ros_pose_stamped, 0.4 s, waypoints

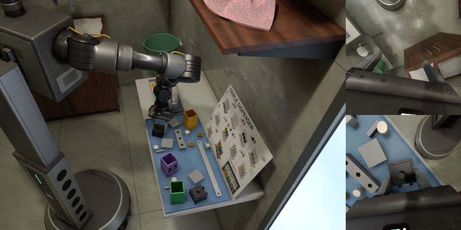R 303 -400 872, -26 -5 -97, -20 98 0, 56. L 540 330 1260, 0 0 -100, 0 100 0, 110. Camera -493 -888 1941, 62 32 -72, 47 -88 1
right_pose: {position: {x: 0.3027, y: -0.4004, z: 0.8724}, orientation: {x: 0.098, y: -0.986, z: 0.011, w: 0.131}}
right_gripper: {position: 0.0555}
left_pose: {position: {x: 0.5400, y: 0.3296, z: 1.2602}, orientation: {x: 0.000, y: -1.000, z: 0.000, w: 0.000}}
left_gripper: {position: 0.1100}

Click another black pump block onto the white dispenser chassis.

right_pose: {position: {x: 0.3027, y: -0.4003, z: 0.8753}, orientation: {x: 0.098, y: -0.987, z: 0.011, w: 0.130}}
right_gripper: {position: 0.0441}
left_pose: {position: {x: 0.5399, y: 0.3296, z: 1.2602}, orientation: {x: 0.001, y: -1.000, z: 0.000, w: 0.000}}
